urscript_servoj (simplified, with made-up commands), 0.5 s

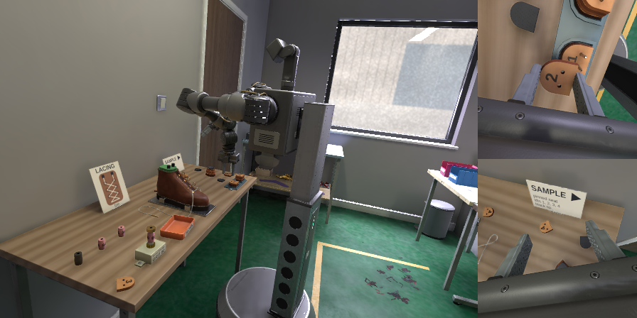R joints 104 29 -110 116 -42 -24 -50, 577 -71 257, 51 43 -74, 64 -76 0, 76. L joints 92 -2 -117 123 -58 -20 -49, 329 0 85, 3 -17 -98, -98 -20 0, 46. Torso joints 805. Base. Camera -401 1191 544, 47 -84 -26, -85 -51 9
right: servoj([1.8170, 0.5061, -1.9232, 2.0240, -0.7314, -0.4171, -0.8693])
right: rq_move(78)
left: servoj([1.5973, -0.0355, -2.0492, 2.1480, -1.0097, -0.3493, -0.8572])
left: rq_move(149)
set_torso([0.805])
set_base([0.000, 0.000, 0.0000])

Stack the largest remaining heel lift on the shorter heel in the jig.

right: servoj([1.8169, 0.5026, -1.9231, 2.0212, -0.7324, -0.4165, -0.8681])
left: servoj([1.5634, -0.1423, -2.0463, 2.1287, -1.0373, -0.3801, -0.7635])
left: rq_move(170)
set_base([0.000, 0.000, 0.0003])
